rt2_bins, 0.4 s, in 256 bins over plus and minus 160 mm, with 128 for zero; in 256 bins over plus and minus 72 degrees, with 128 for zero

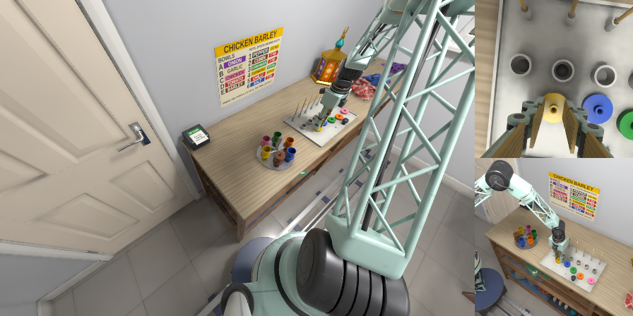R 765 -360 44, 0 0 -100, 57 -82 0, 32. Base. Camera 52 205 736, 58 -4 -81, -7 -100 0

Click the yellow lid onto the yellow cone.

0 128 128 128 128 128 128 244 128 128 128
